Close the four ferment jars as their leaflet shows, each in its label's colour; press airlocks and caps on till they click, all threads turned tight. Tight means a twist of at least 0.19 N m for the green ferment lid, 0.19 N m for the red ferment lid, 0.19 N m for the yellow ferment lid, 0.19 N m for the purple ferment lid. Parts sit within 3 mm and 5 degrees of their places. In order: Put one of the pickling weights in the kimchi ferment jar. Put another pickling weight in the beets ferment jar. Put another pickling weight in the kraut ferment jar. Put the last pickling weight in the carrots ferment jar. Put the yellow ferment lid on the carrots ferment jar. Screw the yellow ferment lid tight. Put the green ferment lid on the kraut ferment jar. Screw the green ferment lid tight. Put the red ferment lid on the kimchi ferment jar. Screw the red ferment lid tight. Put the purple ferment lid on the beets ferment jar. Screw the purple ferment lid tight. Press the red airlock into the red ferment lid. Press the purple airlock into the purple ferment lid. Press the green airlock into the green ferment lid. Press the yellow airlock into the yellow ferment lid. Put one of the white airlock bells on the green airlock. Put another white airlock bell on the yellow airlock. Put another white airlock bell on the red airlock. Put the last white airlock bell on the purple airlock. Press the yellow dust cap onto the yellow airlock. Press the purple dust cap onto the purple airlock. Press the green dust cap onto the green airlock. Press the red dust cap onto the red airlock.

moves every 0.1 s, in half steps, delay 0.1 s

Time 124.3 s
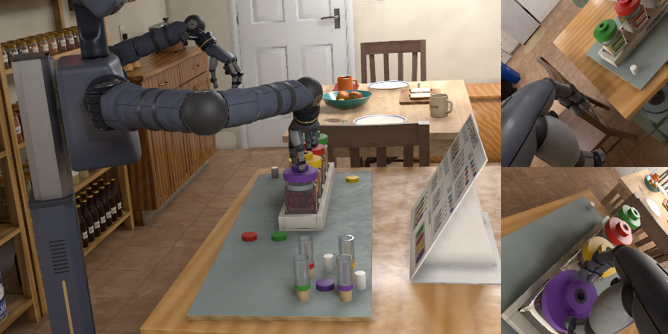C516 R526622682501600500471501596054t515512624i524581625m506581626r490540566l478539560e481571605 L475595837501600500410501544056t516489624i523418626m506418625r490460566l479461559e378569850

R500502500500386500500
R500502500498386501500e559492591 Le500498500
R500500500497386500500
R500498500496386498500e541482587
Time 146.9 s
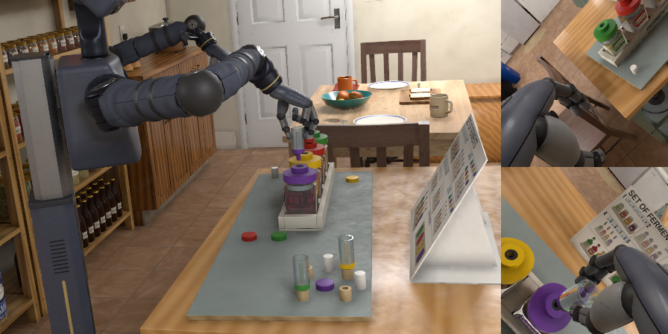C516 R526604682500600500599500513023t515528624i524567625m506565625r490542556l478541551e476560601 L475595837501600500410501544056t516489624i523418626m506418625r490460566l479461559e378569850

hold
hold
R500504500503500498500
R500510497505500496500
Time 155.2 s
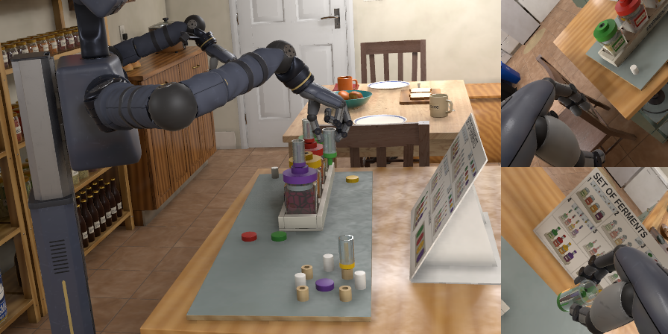C516 R544598658500600500599500513022t515528624i525566625m506566625r490543556l478542551e468561594 L475595837501600500410501544056t516489624i523418626m506418625r490460566l479461559e378569850

R517478624
R514478624
R510478625e566468586
R504478624e558464592
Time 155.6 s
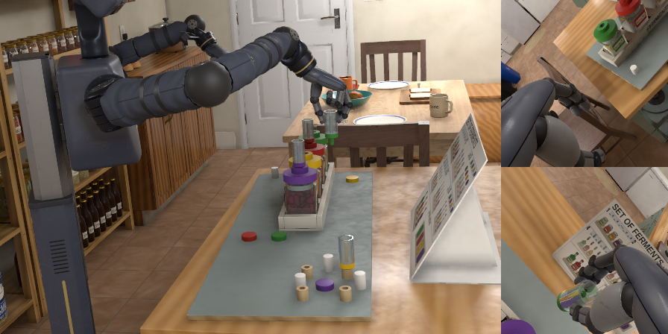C516 R547593685500600500599500513022t515528624i525566625m506566625r490543556l478542551e483555612 L475595837501600500410501544056t516489624i523418626m506418625r490460566l479461559e378569850

R500476625e550466595
R495478626e544470600
R493478626e536474604
R491478624e529476607
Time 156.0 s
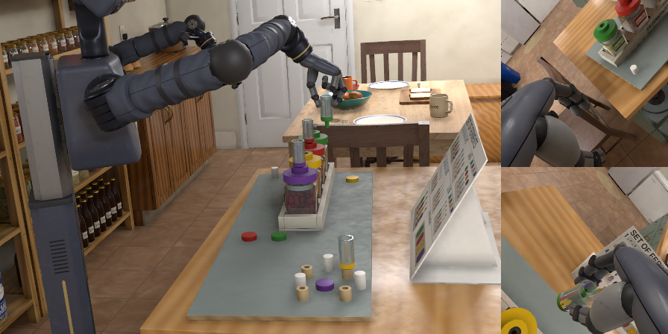C516 R546589713500600500599500513022t515528624i525566625m506566625r490543556l478542551e493548634 L475595837501600500410501544056t516489624i523418626m506418625r490460566l479461559e378569850

R490478626e523480612
R490478626e514484614
R489484624e506488620
R490494626e498496619
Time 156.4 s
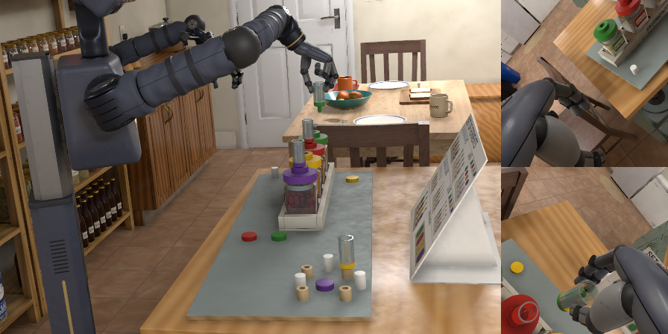C516 R543584740500600500599500513022t515528624i525566625m506566625r490543556l478542551e496544659 L475595837501600500410501544056t516489624i523418626m506418625r490460566l479461559e378569850

R489508624e492504621
R490532616e488518614
R492554603e488542601
R496574572e498560571
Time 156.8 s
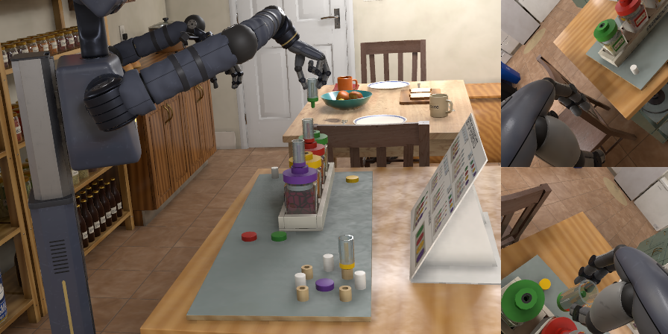C516 R541590765500600499599500513022t515528624i525566625m506566625r490543556l478542551e493548684 L474595837501600500410501544056t516489624i523418626m506418625r490460566l479461559e378569850

R498580540
R501564514
R501540502
R499518498
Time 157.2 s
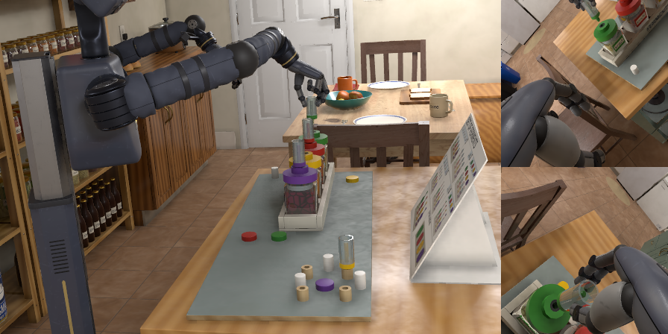C516 R541604771500600500599500513022t515528624i525566625m506566625r490543556l478542551e494557689 L475595837501600500410501544056t516489624i523418626m506418625r490460566l479461559e378569850

Re504514499
hold
hold
R500504497502500499500
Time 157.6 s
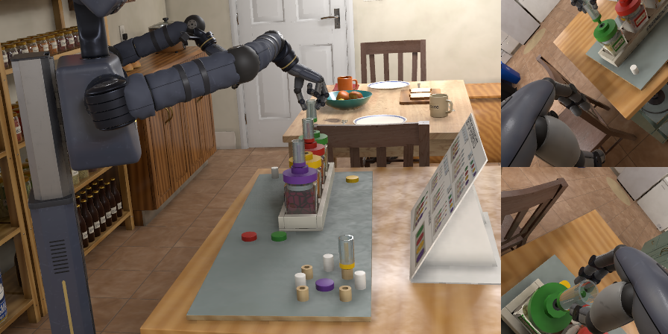C516 R541605771500600500599500513022t515528624i525566625m506566625r490543556l478542551e494559689 L475595837501600500410501544056t516489624i523418626m506418625r490460566l479461559e378569850

R499510496500500497500
R499518498500500497500
R500524500
R500532500
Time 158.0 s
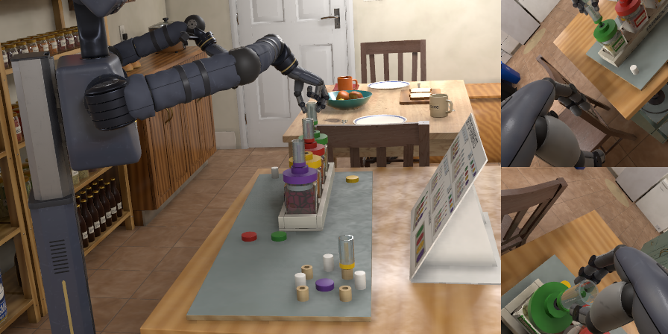C516 R540608771502600500599498513022t515528624i525566625m506566625r490543556l478542551e495561688 L474595837501600500410501544056t516489624i523418626m506418625r490460566l479461559e378569850

R500538497t505532487i496482494e506534498
R500538497
R499536498
R499536498
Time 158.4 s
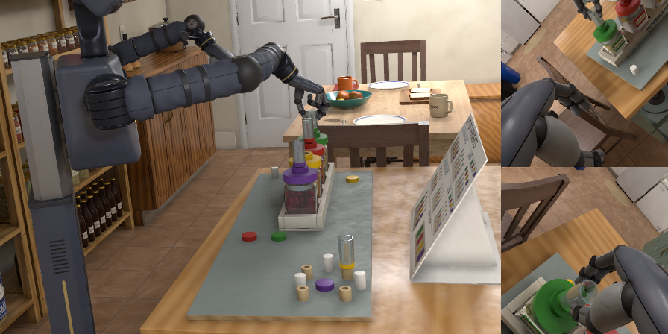C516 R540613771503600501599497513022t515528624i524566625m506566625r490543556l478542551e496566688 L474595837501600500410501544056t516489624i523418626m506418625r490460566l479461559e378569850

R502530499t503532487i498483495
R503516500
R502502499
R502502499
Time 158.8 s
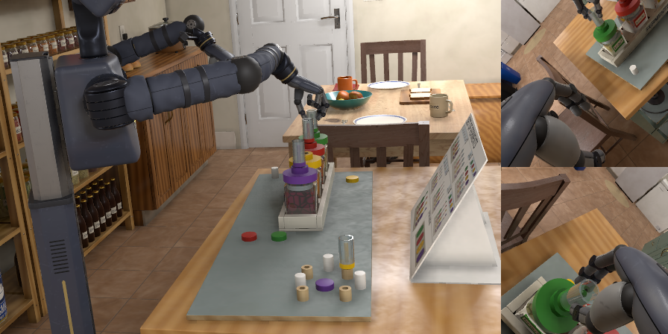C516 R540612771502600501599498513022t515529624i524566625m506566625r490543556l478542551e496565688 L474595837501600500410501544056t516489624i523418626m506418625r490460566l479461559e378569850

R502502499
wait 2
R502502499t502525491i498487496m500489495
R502500499t501509498i499496499m500496499
Rt500499500i500501500m500501500
R502498499t500498500i500502500m500502500
R500486500t500498500i500503500m500503500
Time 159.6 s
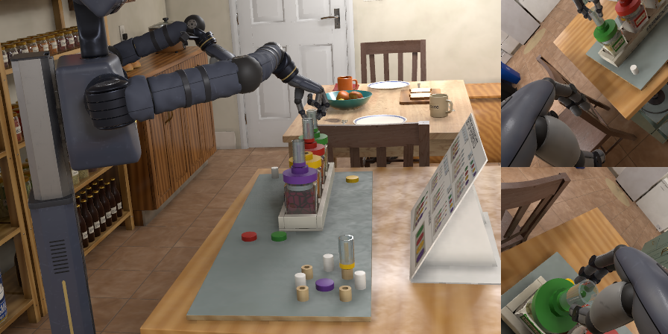C516 R540612771502600500599498513026t515526624i525568626m506567625r490543556l478542551e496565688 L474595837501600500410501544056t516489624i523418626m506418625r490460566l479461559e378569850

R500468500t500497500i500504500m500504500
R500438497t500488500i499511500m500511500r500500503l500498504
R498414488r500499504l500499503
R500404464t500492500r500498507l501498506e500446472
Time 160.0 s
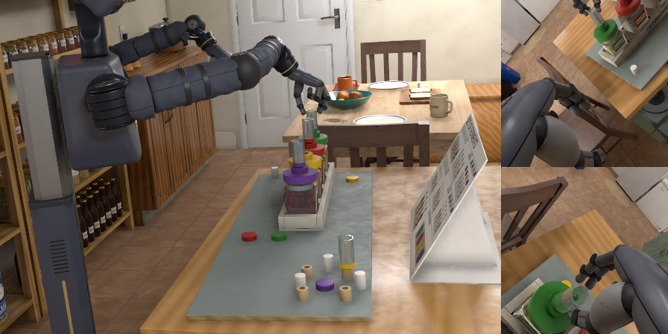C516 R541603770502600500599498513042t515519625i524576626m506575625r490542558l478541553e495560687 L475595837501600500410501544056t516489624i523418626m506418625r490460566l479461559e378569850

R499412434r500499504l500500503
R501440405r500500504l500500503
R502472384r500500502l500500502
R503498375r500500502e513502378
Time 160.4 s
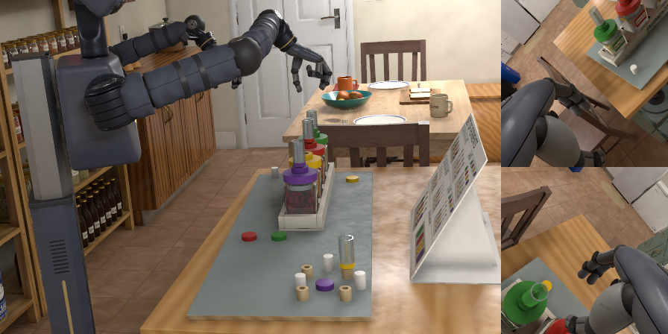C516 R541587755502600500599498513051t515514624i524580626m506579625r490541563l478540557e498553669 L474595837501600500410501544056t516489624i523418626m506418625r490460566l479461559e378569850

R501514376t500501500i500499500r500500502e503508375
R500526378l501500501e495516378
R500532378r500499501e487524380
R501534376l500499501e479526387
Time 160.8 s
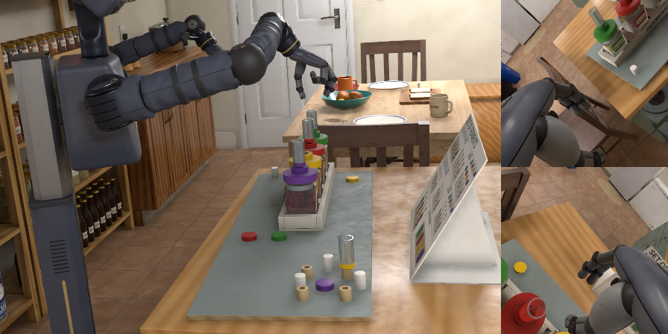C516 R541590728502600501599498513050t515514624i524579626m506579625r490541566l479540559e498556642 L475595837501600500410501544056t516489624i523418626m506418625r490460566l479461559e378569850

R503536378l500499501e470526391
R501534379500500503500
R500532380
R500532380498500501500
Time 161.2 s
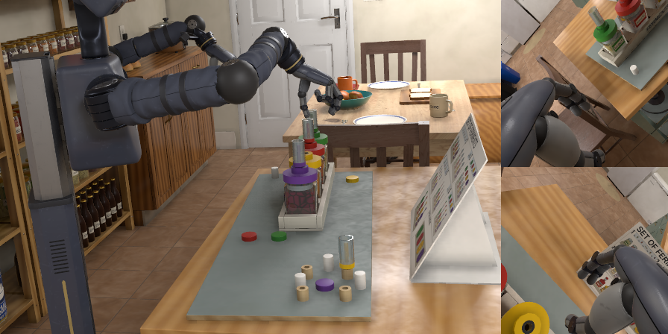C516 R542598701501600501599498513050t515514624i524579626m506579625r490540566l478539560e490562619 L475595837501600500410501544056t516489624i523418626m506418625r490460566l479461559e378569850

R501534379
R501532379e433520415
R501532379e428516422
R501532379
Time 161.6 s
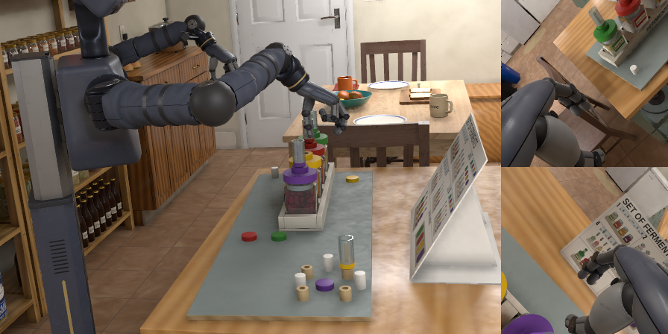C516 R543605675501600500599499513050t515514624i524579626m506579625r490540566l478539560e475567600 L475595837501600500410501544056t516489624i523418626m506418625r490460566l479461559e378569850

R500532380
R502532381
R502532381
R501532379
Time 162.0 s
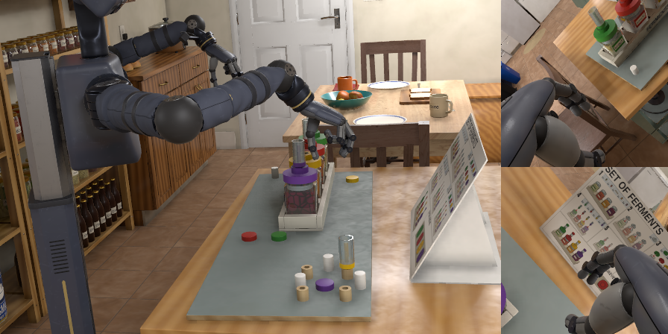C516 R543612649501600500599499513050t515514624i524579626m506579625r490540566l478539560e460571587 L475595837501600500410501544056t516489624i523418626m506418625r490460566l479461559e378569850

R501532379
R501534379498500501500
R501534379
R501538382
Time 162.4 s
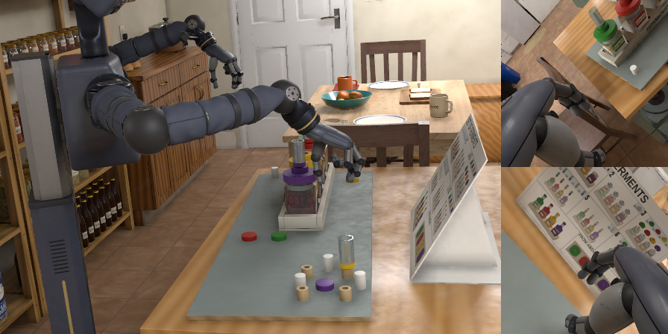C516 R544619623500600500599500513050t515514624i524579626m506579625r490540566l478539560e447573582 L474595837501600500410501544056t516489624i523418626m506418625r490460566l479461559e378569850

R500544388
R501548405
R501550428
R500542459
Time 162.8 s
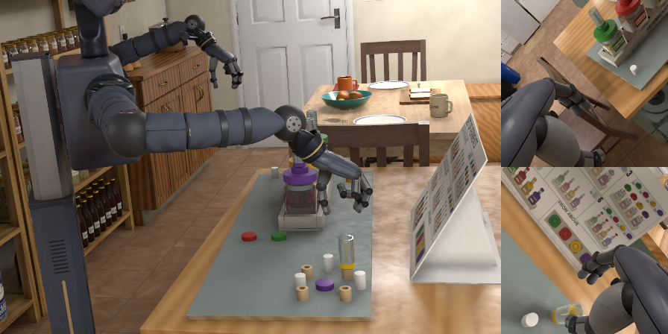C516 R544629600500600500599500513050t515514624i524579626m506579625r490540566l478539560e443573580 L474595837501600500410501544056t516489624i523418626m506418625r490460566l479461559e378569850

R499532483
R500516497
hold
hold
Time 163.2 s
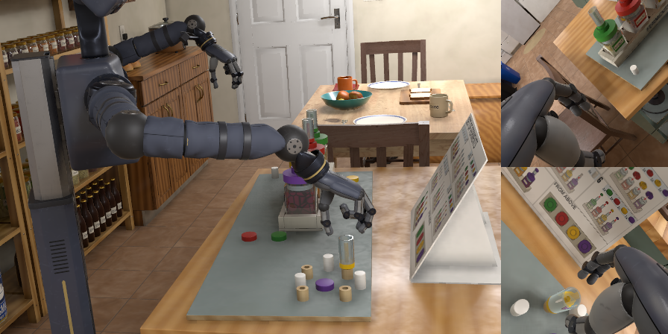C516 R545635597500600500599500513050t515514624i524579626m506579625r490540566l478539560e443573580 L475595837501600500410501544056t516489624i523418626m506418625r490460566l479461559e378569850

hold
R498522501t500505500i500495500m500495500 L507508489t499495500i500505500m500505500
R498544501 L515520478500498500500
R500546500501500502500t500505500i500494500m500495500 L529538456500492500500t500495500i500505500m500505500
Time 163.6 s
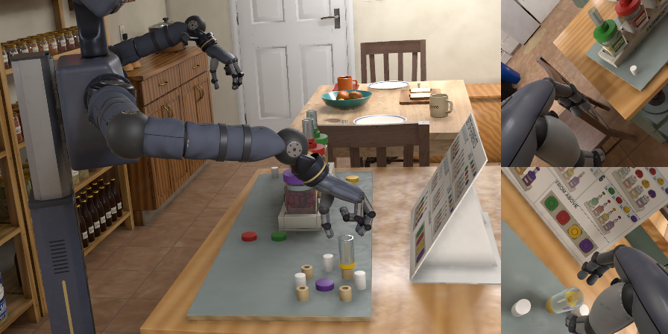C516 R544639597500600500599500513043t515518625i524575626m506576625r490540566l478539560e443574580 L476597835501600500410501543049t515485624i523422626m506422625r490460566l479461559e379568850

R501536502t500504500i500494500m500496501 L543554438500488500500t500496500i500505500m500505500
R500522500t500504500i500494500m500496501 L553566425500482500500t500496500i500505500m500505500
R499510498t500504500i500494500m500495500 L557574417500478500500t500496500
R500502500t500504500i500494500m500494500 L557576414500476500500t500498500
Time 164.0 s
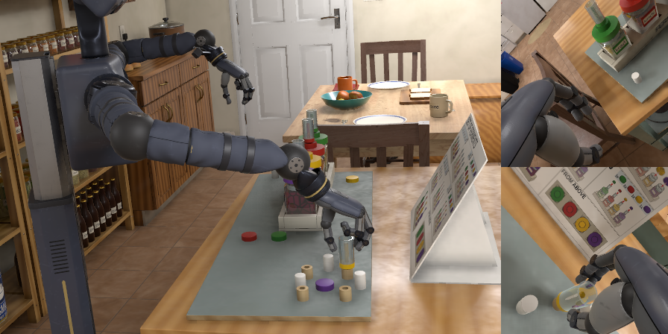C516 R544644597500600500599500513032t516522625i524568626m506571626r490540566l478539560e445575581 L487611820500600501405500532038t515481624i523427626m506427625r490460566l479461559e388563850

Rt499505500i500493500m500494500 L557576414499476498500t501492499i500505499m500504499r500500498l500500499e585482494
Rt499505500i500498500m500494500 L558576413499476498500t500499500i501500500m501500500r499500500l500500501e598490489
Rt500500499m500494499 L558576413499476498500m500499500r499500500
Rt501507498i499493498m500496498 L557578414500476497500r500500501l500500501
